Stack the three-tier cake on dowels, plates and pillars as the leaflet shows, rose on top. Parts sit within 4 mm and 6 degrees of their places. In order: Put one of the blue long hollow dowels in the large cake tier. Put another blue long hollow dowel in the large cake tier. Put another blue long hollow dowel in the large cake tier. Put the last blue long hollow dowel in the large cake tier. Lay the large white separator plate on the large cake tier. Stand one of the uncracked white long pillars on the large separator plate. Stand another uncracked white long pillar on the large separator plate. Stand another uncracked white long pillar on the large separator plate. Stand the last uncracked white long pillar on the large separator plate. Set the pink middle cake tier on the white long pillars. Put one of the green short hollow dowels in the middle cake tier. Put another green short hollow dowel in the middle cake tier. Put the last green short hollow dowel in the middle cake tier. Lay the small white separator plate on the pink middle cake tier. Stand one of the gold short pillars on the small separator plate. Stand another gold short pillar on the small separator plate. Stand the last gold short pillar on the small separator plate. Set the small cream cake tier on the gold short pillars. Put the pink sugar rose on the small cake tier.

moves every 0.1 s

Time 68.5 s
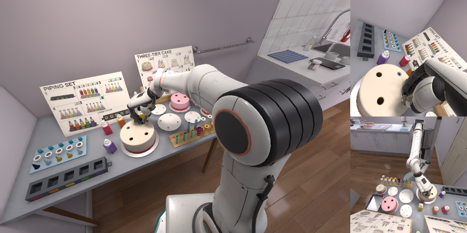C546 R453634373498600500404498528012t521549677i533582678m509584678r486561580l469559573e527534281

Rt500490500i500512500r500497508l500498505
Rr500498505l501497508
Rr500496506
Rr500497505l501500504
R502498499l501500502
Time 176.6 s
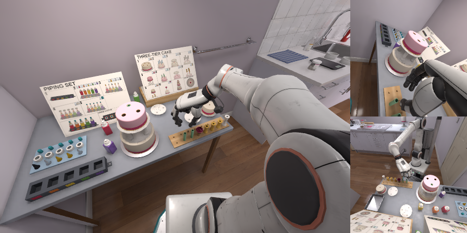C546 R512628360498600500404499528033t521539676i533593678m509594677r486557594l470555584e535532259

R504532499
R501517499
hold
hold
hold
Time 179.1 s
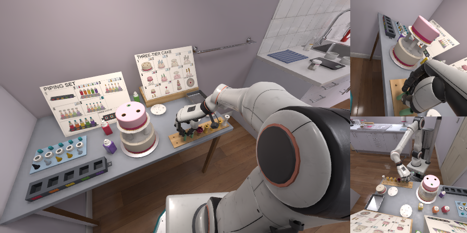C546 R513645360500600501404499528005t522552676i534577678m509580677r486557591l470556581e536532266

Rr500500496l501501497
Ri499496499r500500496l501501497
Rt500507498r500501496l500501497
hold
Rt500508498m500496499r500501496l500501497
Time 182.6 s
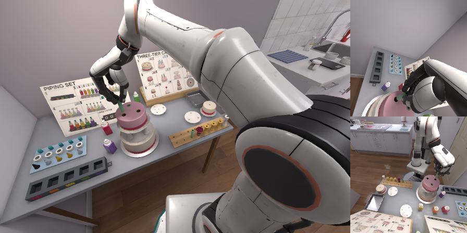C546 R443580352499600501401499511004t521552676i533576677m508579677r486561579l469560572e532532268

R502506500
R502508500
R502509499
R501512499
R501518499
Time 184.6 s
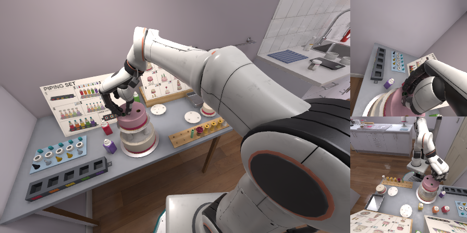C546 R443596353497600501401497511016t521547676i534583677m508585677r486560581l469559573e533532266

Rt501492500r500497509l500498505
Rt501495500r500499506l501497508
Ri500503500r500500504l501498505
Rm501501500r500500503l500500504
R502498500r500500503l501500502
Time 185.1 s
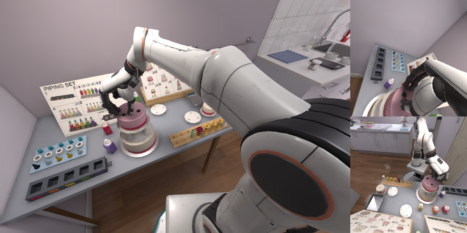C546 R443596353497600501401497511032t521540676i534593678m509593677r486557589l469557581e533532266

R506489500500501500500r500500503l501500502
R514481501500503500500r500500503
R530483504500507500500r500500503l500499502
R545493506500510499500
R552501508500513499500r500500501
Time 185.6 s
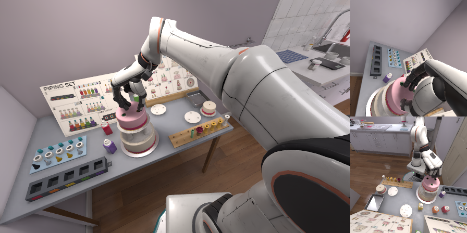C546 R458591355497600501403497523033t521540676i534594678m509594677r486557594l469556584e536532260

R553506508500513499500
R554510508500513499500l501500500
R553512508499513498500
R553514508499513498500
R553516508500513498500
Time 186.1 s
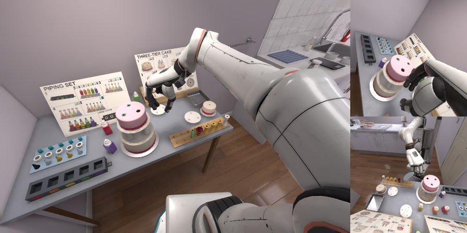C546 R486597359497600501411497546033t521540676i534594678m509594677r486557594l470556584e538533248

R551518507500512498500
R550521507499512498500
R548526507499512498500
R546530507500511497500
R542535506500510497500
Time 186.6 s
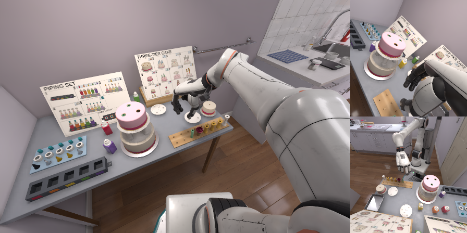C546 R512610363498600501423498564033t521540676i534594678m509594677r486557594l470556584e535534243

R537540506500509498500
R529546505500507498500
R521548503500505498500
R512542501
R505532500501501499500
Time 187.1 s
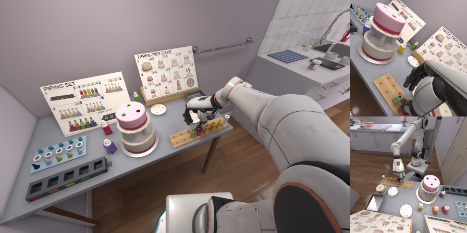C546 R524633365499600500430500572033t521540676i534594678m509594677r486557594l470556584e533532250

R501518500
R500506499
hold
hold
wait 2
R500501500
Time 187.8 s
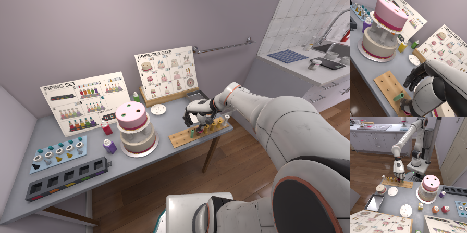C546 R524636365500600501430500572033t521540676i534594678m509594677r486557594l470556584e534532251

hold
hold
hold
R500506499t500504500i500497500m500496500
R500513499
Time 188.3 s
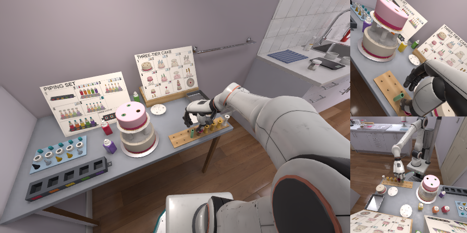C546 R524637365500600501430500572032t522540676i534593678m509593677r486557594l470556584e534532251

R500517499t500504500i500497500m500496500
R500516500t500503500i500497500m500496500
R500511500t500503500i500497500m500496500
R500505500t500503500i500496500m500496500
R500501499t500503500i500496500m500496500
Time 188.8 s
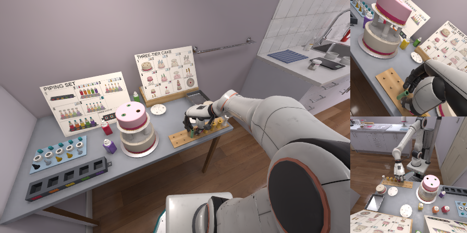C546 R523644365500600500430500572020t522546676i534588678m509586678r486557594l470556584e534532255

Rt499503500i500496500
Rt499500500i500501500m499500500
Rt500504499i500499500m499498500r500500498l500500498
R501500500t500503500i500496500m500496500r500499500l500499500
Ri500496500r500500501l500500501
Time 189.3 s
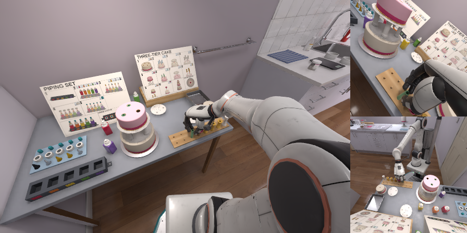C546 R523645365500600501430500572014t521549676i534586678m508584678r486557593l470556584e534532255

Rt500502501i500496500m500496500
Rt500503500i500496500m500496500
Rt500504500m500495500
Rt500499500i500495500m500501500
Rt500504499i499500500m500499499r500500499l500500499
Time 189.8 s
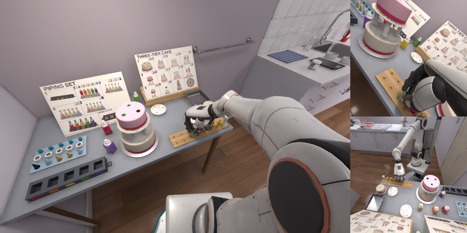C546 R524645365500600501430499572006t521551677i534579678m509578678r486557594l470556585e534532255

Rt501509497i499498499m500497498r500500496l500500497
Rt501513496i499498498m500495498l501500496
Rt501509497m500496498r500500496l501501496
Ri499495498r500500496l501501496
Rm499495498r500500496
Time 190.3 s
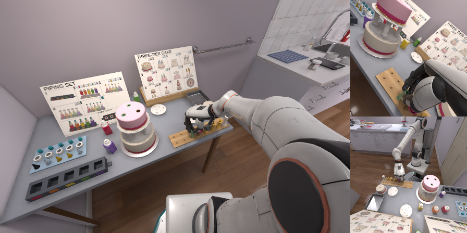C546 R524645365500600501430500572005t522553676i534580678m509579678r486557589l470557580e534532255

Rr500500496l501501497
Rr500501496l500501497
R500499500
R500498500r499501496l500501497
R500495500
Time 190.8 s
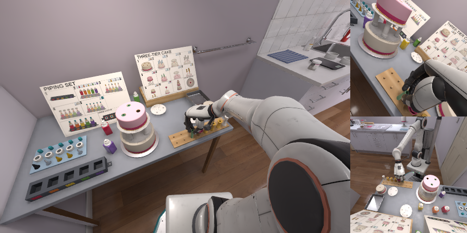C546 R523644365500600501430500572004t522553676i534580678m508578677r486558584l470558576e534532255

R501487499r499501497l500501497
R500478499
R495465499t500509498r500502498l500501498
R489456499t500510497
R482453498499499500500t501512497i499494498m500495498r500502499
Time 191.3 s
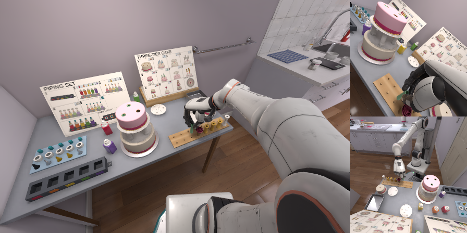C546 R521630364500600501430499572004t521553676i534580678m508578678r486560580l469560572e533533247

R476455498499498501500
R470459498499497501500
R467462497499497500500
R464464496500497500500
R462466496500497501500
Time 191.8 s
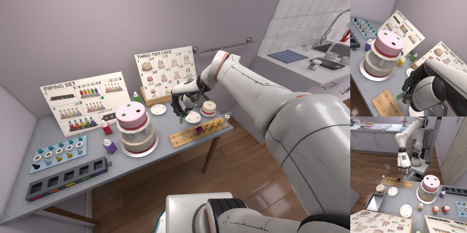C546 R505608363501600501427500569004t522554676i534580678m509578678r486561580l469560572e536534241

R460469496500497501500
R460470496500497501500
R459471496500496501500
R459471496500496502500
R459471497500497502500
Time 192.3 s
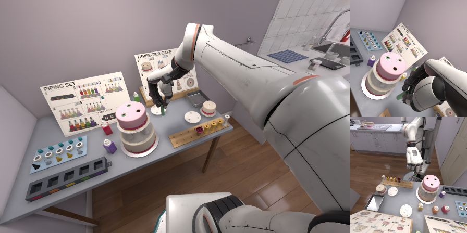C546 R482592361500600500423500564004t522554676i534580678m509578678r486561580l469560572e540533245

R458471496500497501500
R458473496500497501500
R460476496500497502500
R467486497500497502500
R478498497500498501500
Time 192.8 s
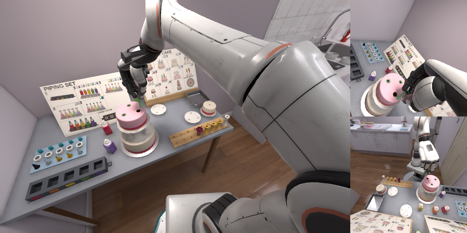C546 R461579359500600500420500560004t522554676i534580678m509578678r486561580l469560572e539532254

R489503498
hold
hold
hold
hold
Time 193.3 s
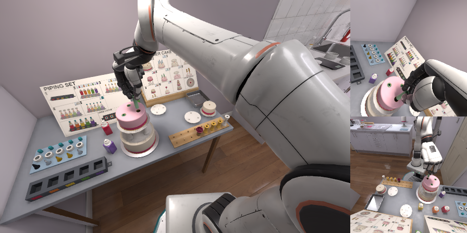C546 R457580359500600500419500559004t522554676i534580678m509578678r486561580l469560572e539532255

hold
R502499500
hold
R502499500
hold
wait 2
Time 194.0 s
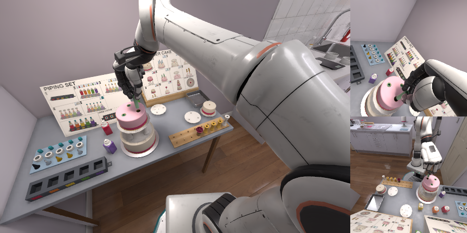C546 R458579359499600500419499559004t522554676i534580678m509578678r486561580l469560572e539532255

R501501500501500500500
R501503500502500501500
R501506499
R502508499
R501511500
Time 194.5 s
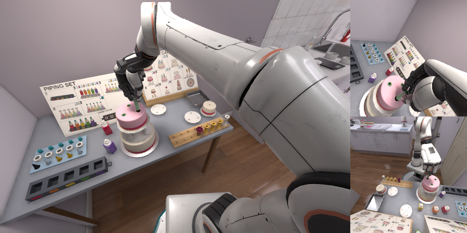C546 R458583359499600502419498559004t522554676i534580678m509578678r486561580l469560572e540532254

R501513500
R501518500
R501523499
R501524499
R501521500
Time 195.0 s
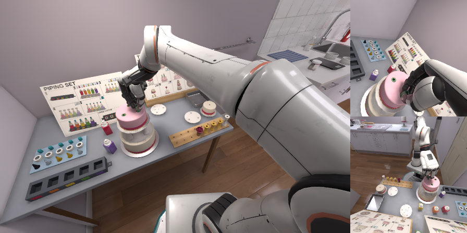C546 R458594359499600502419498559004t522554676i534580678m509578678r486561580l469560572e540532253

R501512500
hold
R501499499
hold
Rt500508498i499495499m500495498
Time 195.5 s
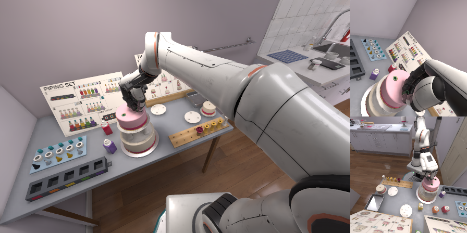C546 R458596359499600502419498559004t522554676i534580678m509578678r486561580l469560572e540532253

Rt500503499i500498499m500498499
Rt500499500i500501500m500501500
Rt500499500i500502500m500502500
Rt500499500i500502500m500502500
Rt500498500i500503500m500502500
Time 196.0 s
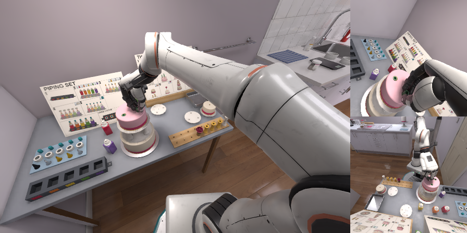C546 R458596359499600502419498559008t521552677i534582678m509581678r486561580l469560572e540532253

Rt500494500i500506500m500507500r500499502l500499502
Rt500489500i500511500m500512500r500496504
Rt500489500m500512500r500497508l501497507
Rt500493500m500507500r500499506l502496506
Ri499502500r500500504l501498507
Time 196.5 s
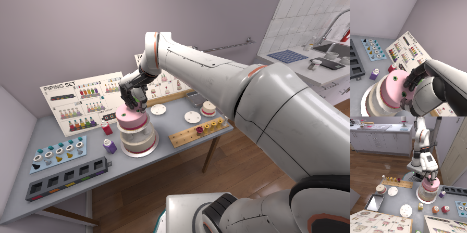C546 R458596359499600502419498559032t521540677i534593678m509593678r486557587l469556578e540532253

Rr500500503l501499505
R502498500r500500503l500501504
R506491503500499500500r500500503l500500503
R513484508500498500500t500498500i500503500m500502500r500500503
R526489516500496500500t500492500i500508500m500508500r500500503
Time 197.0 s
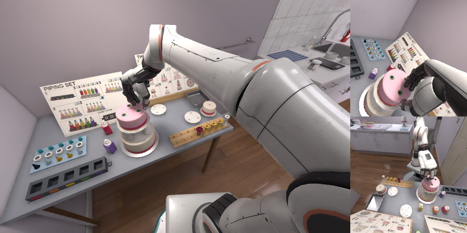C546 R462592361499600502418498557035t521539677i533595678m509595678r486557592l469556584e540532254

R537501524499495499500t500486500i500513500m500513500
R543510528499494499500t500483500i500516500m500517500l501500500
R543515528499494500500t500482500i500518500m500518500
R542518528500495500500t500482500i500518500m500518500
R541519527500495499500t500482500i500518500m500517500
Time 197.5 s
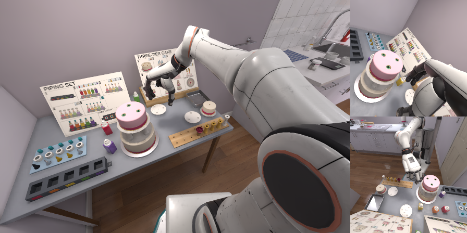C546 R484599376498600502412498548086t521513677i533621678m509621678r486557593l470556584e536532261

R541520526500494499500t500482500i500517500m500517500
R541521526500494499500t500482500i500517500m500517500
R540523526500495499500t500487500i500513500m500513500
R539525525499495499500
R538527525500495499500i500502500
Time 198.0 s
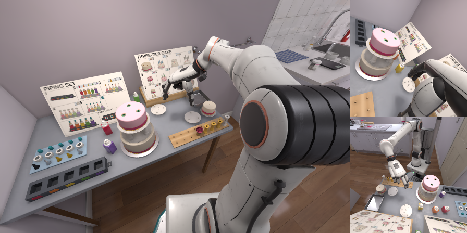C546 R505611390498600501407498538129t521491677i533642678m509641678r486557593l470556584e536533278

R537529524500495498500
R535531522500496498500
R533534521500496499500
R530537519500496500500
R526541516501496499500
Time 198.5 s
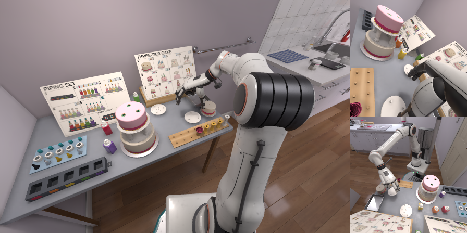C546 R523630402499600500404499530129t521491677i533642678m509642678r486557593l470556584e541540297

R520544512501497499500
R515545509
R509539504
R503530501
R500515499501500499500
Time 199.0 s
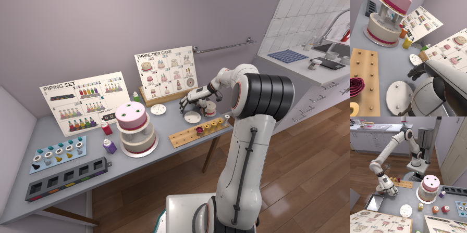C546 R529651406499600500404500528129t521491677i533642678m509642678r486557593l470556584e545546308

hold
hold
hold
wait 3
R499499499
hold
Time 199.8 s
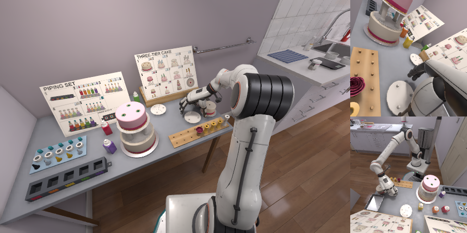C546 R529651406500600501404500528129t521491677i533642678m509642678r486557593l470556584e544546309

hold
hold
R500503499t500503500i500496500m500497500
R500508499i500498501m500499500
R500511499500499501500t500500499i500498500m500499500
R500512499t500499500i500499500m500499500
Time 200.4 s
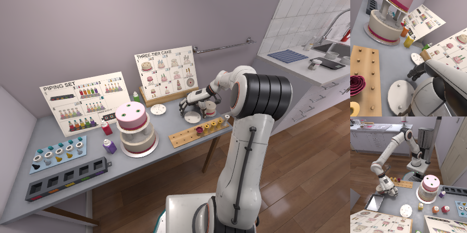C546 R528654406500600500404500527124t521494677i533640679m509640678r486557593l470556584e545547310

R501513499500500500500t500504501i500496500m500497500r500500498l500500499
R501512499t500501500i500501500m500500499r500500501l500500501
R500506499t500506501i500499500m500499500r500500499l500500499
Rt500498499i500501500r500500501l500500501
Rt500501500i500499500m500498500l501500500
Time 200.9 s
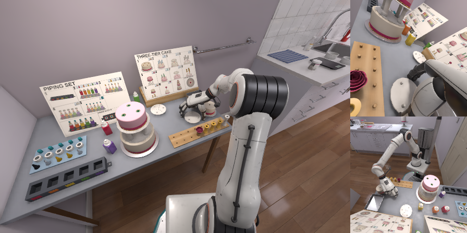C546 R529659406499600500404499527120t521496677i533638678m509638678r486557593l470556584e545548312

Rt500504500i500497500m500495500r500500497l501501497
Rt500510502i500494501m500493500r500500496
Rt500511501i500494500m500493500r500500496l501500496
Rt500509500i500495500m500494500r500500496l501501496
Rt500507500r500500496
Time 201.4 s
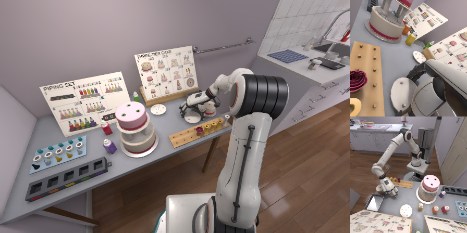C546 R529659406500600500404500527107t521504678i533632679m509632678r486557589l470556580e545548312

Rt501508500i500495500m500494500r499501496l500501497
Rt500509500i500494500m500493500r499501496l500500497
Rr500501496l500501497
Rt500510500m500493500r500501496l500501497
Rt500511501i499494501m500493500r500501497l500501497
